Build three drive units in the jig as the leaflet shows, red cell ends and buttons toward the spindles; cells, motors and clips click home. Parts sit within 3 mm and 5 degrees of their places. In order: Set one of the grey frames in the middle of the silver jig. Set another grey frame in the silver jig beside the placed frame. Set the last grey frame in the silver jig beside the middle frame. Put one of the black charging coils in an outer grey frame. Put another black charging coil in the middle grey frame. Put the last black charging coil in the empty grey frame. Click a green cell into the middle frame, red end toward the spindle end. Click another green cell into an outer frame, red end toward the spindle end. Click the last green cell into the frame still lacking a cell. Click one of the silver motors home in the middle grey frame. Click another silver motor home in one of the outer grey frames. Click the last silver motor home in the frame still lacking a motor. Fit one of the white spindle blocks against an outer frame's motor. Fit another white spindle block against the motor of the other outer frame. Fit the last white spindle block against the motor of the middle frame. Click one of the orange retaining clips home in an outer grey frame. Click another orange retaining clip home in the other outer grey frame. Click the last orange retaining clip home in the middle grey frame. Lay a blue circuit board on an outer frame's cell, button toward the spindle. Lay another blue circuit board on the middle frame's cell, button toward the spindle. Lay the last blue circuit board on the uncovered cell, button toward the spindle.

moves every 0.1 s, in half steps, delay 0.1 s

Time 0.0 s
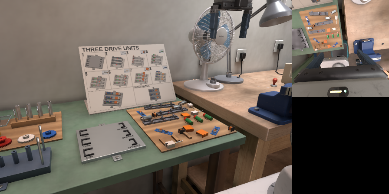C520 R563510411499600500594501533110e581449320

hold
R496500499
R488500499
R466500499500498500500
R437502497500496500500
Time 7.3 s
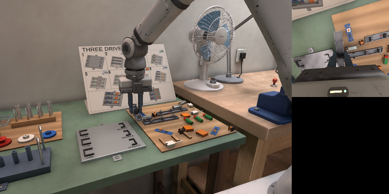C520 R483576407499600501600501505022e541464355

R443498423499604502500
R445498424498604503500
R445500427496600502500
R450504434497590500500
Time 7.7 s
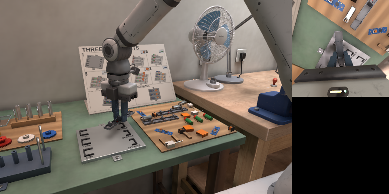C520 R472576391499600500576501435022e536464349

R462514451497568500500
R477524467499544502500
R489522484499522502500
R496516495500508500500
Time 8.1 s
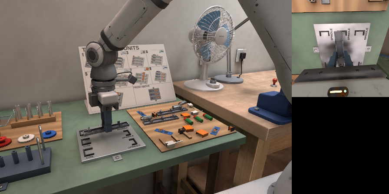C520 R465578382499600499542500409022e533466347

R500508500
R500502500
hold
hold
hold
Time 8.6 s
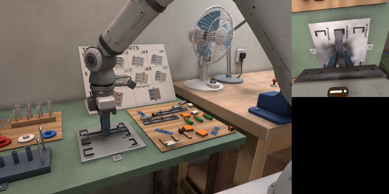C520 R464580381499600499539500408022e531467347

R501506498
R504512495500502497500
R504514495
R501512498500500500500
R500510500
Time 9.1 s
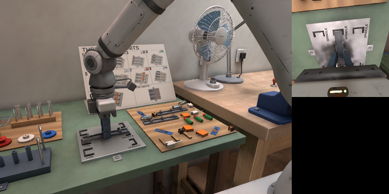C520 R465582380500600499538499408022e530467347

R500508500
hold
R500504500
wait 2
R500504500500500500512
hold
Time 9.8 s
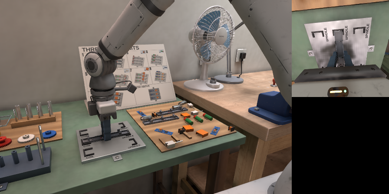C520 R465584380500600499539499408022e530468348

hold
hold
hold
hold
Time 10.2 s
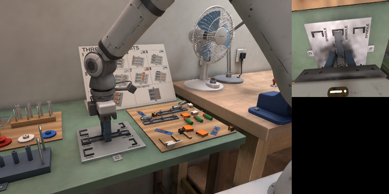C520 R465584380500600499539500408034e530468348

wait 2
R500496503
R500486503
R502468501
R506456502
R521464519
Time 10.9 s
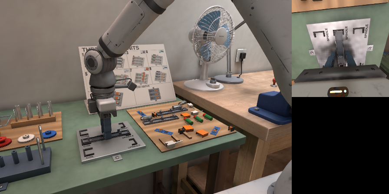C520 R465581381500600499539499408034e531467347

R542478537
R569490558
R591496575
R602500587
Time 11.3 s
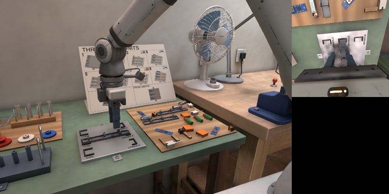C520 R476575390499600499539499408034e541462350

R604500591
R604500591
R605500589
R605500589501498498500
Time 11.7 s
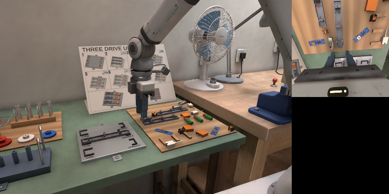C520 R495575407499600499539499408034e548461355

R604500588
R594500581
R579500568
R551500545
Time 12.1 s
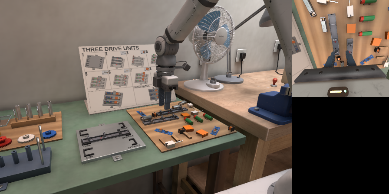C520 R516575425499600499539500408034e556462362

R526500522
R508500509
hold
hold
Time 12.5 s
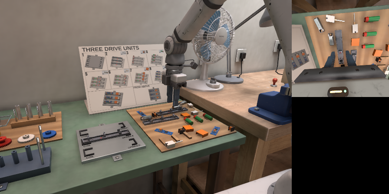C520 R523575432499600499539500408034e559462365

hold
R500510500
R502520501
R502528501
R500530500
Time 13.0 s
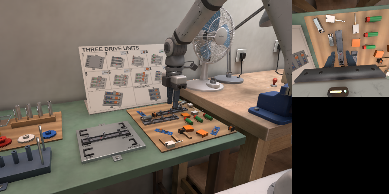C520 R523578432500600499539500408034e558463366

R501526498
R500520500
R500514500
hold
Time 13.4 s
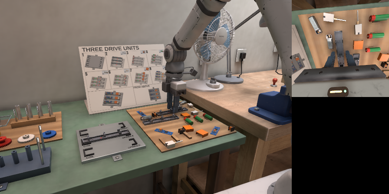C520 R524583432500600500539500408034e557465369

R500504500
R500500500500500500466
hold
hold
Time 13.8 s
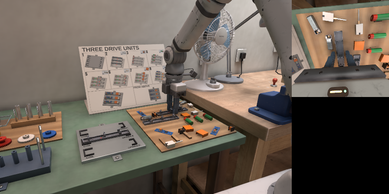C520 R524584432500600499539500408034e557465369

hold
hold
hold
hold
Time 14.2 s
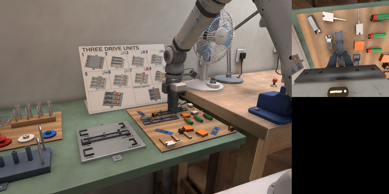C520 R523584432500600500539500408022e557465369

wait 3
R501492498
R501482498
R497466498
R488456493
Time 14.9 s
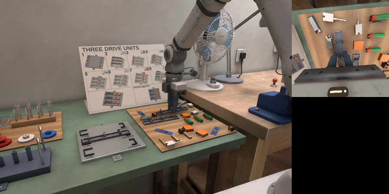C520 R524583432500600500539500408022e557465368

R462464478
R435478463
R405492447
R388498436
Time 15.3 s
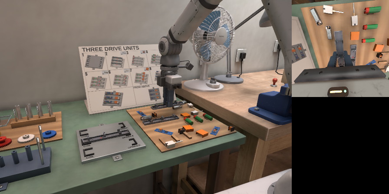C520 R516575427500600500539500408022e556462363

R380500430
R378500429
R375500429
R375500429499502502500
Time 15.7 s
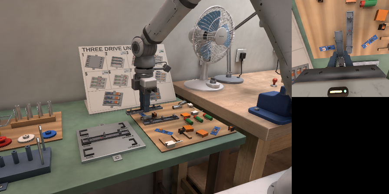C520 R492575413500600500539500408022e545464358

R381500431
R391504435
R417512451
R443522469
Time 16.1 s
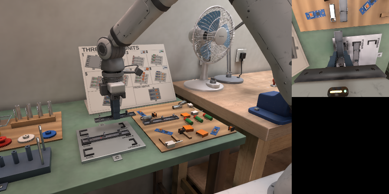C520 R467575398500600499539499408022e533468354

R474522485
R491516495
R498508499
hold
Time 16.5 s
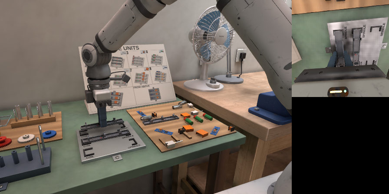C520 R459580394500600499539499408022e527472354

hold
hold
R500506500
R500512500
R500514500
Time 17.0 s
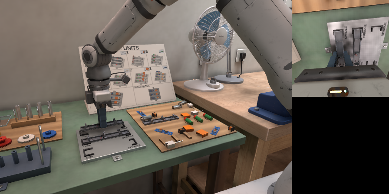C520 R459580394500600499539499408022e527472354

R500512500
R500510500
R500506500
R500504500
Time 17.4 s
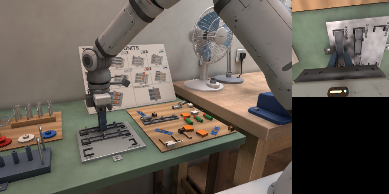C520 R459583394500600499538499408022e526473355

R500502500
hold
hold
R500502500500500500512
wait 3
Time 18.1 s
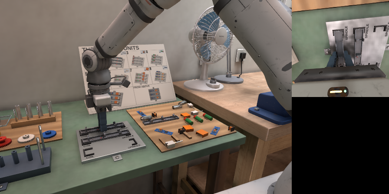C520 R459583394500600499538499408029e526473355

hold
hold
R500494500
R500486500
R500470500
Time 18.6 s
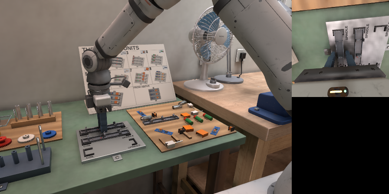C520 R459583394500600499538499408034e526473355

R504462501
R519466505
R539478512
R567490524
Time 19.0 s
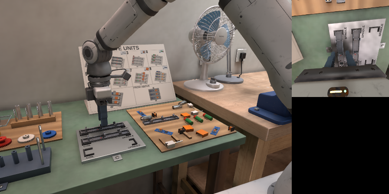C520 R460577394500600499539499408034e529470353

R593496534500502500500
R610498537
R619498539501502498500
R621500540501502498500
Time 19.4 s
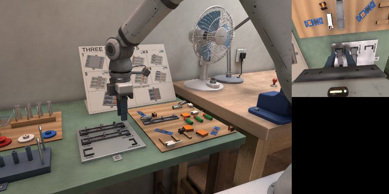C520 R482575402499600499538500407034e543463354

R618500541
R604500535500502500500
R584500529
R554500519
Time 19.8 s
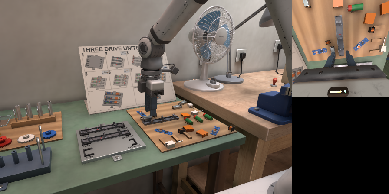C520 R503575409499600500536500407034e552460354

R527500511
hold
hold
hold
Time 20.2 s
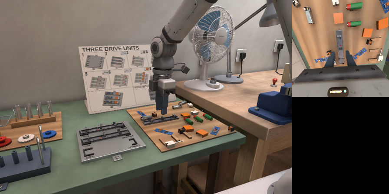C520 R510575412499600500536500407034e555459355

hold
R501510498
R502520497
R501528498
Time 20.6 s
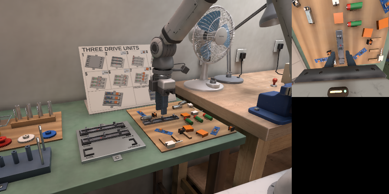C520 R510576412499600500536500407034e555459355

R501530498
R500528500
R500520500
R500514500
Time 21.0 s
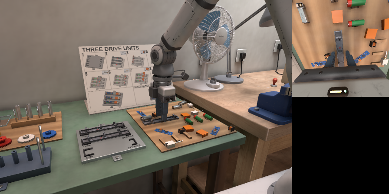C520 R510582412499600500536500407034e553461358

R501508498
hold
hold
R500500500500500500466
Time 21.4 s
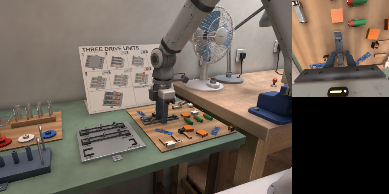C520 R510584411499600500536500407034e552461359

hold
hold
hold
R500498500
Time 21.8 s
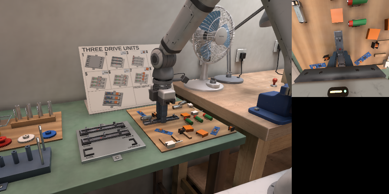C520 R510584412499600500536500407022e552461359

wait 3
R500494500
R500484500
R500468500
R498458496498494499500
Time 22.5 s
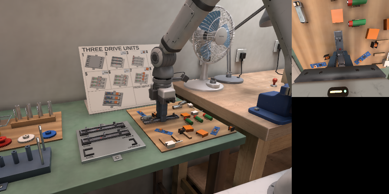C520 R510583412499600500536500407022e553461358

R490464487498476499500
R479476478500456500500
R469488468500432500500
R462496458500414500500
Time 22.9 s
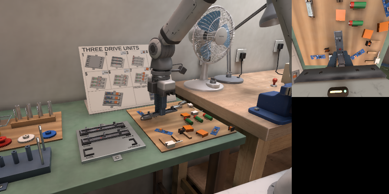C520 R507575408500600499556500417022e554458353

R458500453498406499500
R457500451498404499500
R456500453500402500500
R457500451499400502500
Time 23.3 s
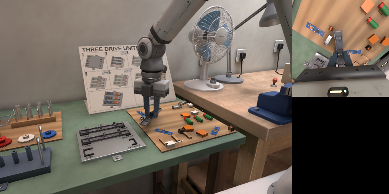C520 R500575400501600499593499464022e552458350

R457500451497400500500
R458500453497402500500
R456500453498402499500
R457500451500402500500
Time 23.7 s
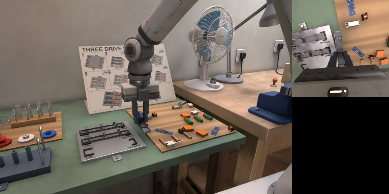C520 R489575388501600499590500544022e547458345

R457500451499402502500
R456498453499400502500
R456498453497400500500
R457500451498402499500
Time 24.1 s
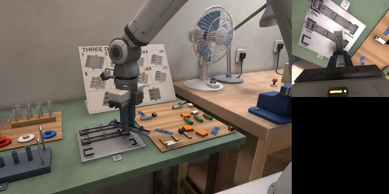C520 R481575379501600500545500589022e544459343

R459502455499408502500
R462504461499416502500
R473514469499438502500
R483522479500462500500
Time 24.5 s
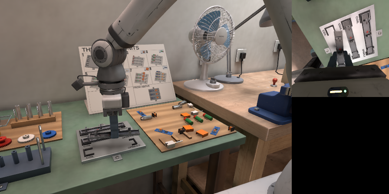C520 R473576369501600499479501598022e539460340

R492520491500482500500
R498514499
hold
R500502500
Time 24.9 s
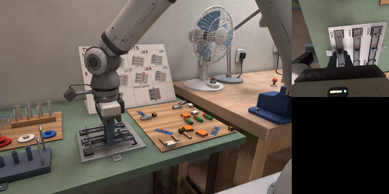C520 R470580367501600500462501592022e536462340

R500500500500500500500
R500500500
hold
R502506501
R502514501
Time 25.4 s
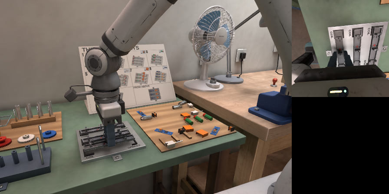C520 R470580367500600500462501592022e536462340

R502516501
R502512501
R500508500
R500506500
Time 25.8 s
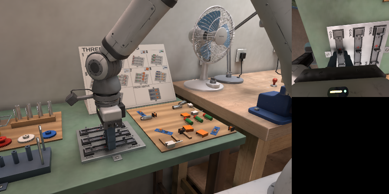C520 R471583367501600500462501592022e535463341

hold
hold
R501502498500500500512
hold
hold
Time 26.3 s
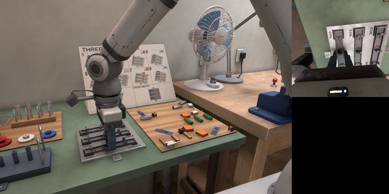C520 R470583367500600499462500592022e535463341

R500502500
hold
hold
hold
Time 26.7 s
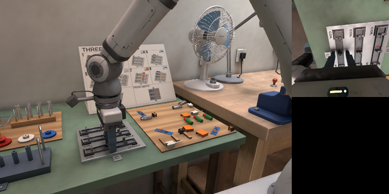C520 R471584367500600499462501592034e535463341

hold
R500492500
R500484500
R502470501
R506460502500502500495
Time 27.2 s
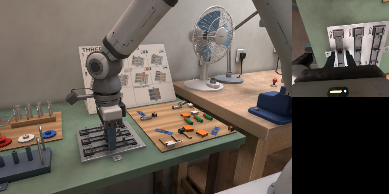C520 R471580367500600499462500592034e536462340

R524466506500510500500
R547480511500520500500
R579492518500534500500
R606496526500544500500
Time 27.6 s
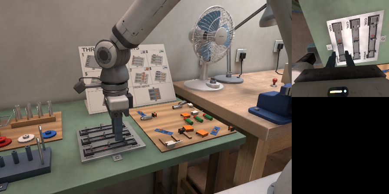C520 R480575370500600499476500597029e545458339

R624498530500552497500
R628500531500554497500
R630500532501556498500
R631498533500556500500
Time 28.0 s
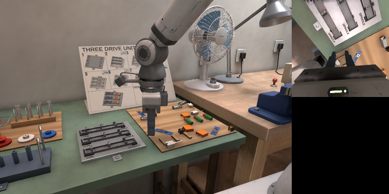C520 R503575376500600499509501600029e557454337

R631500533500556500500
R630500532501556498500
R630500532501556496500
R631500533500556497500
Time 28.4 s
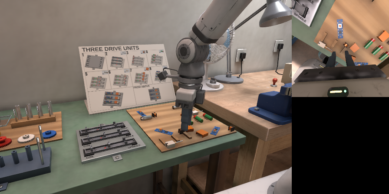C520 R534575383499600499553501585029e573450332

R631500533500554497500
R628498534501554498500
R615500528502548497500
R594500525501540496500
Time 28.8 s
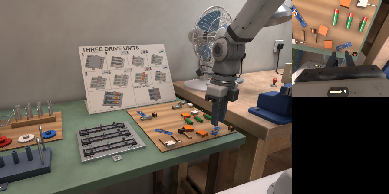C520 R558575389498600499579502561029e578449329

R561500517500526497500
R533500510501514498500
hold
R504500501
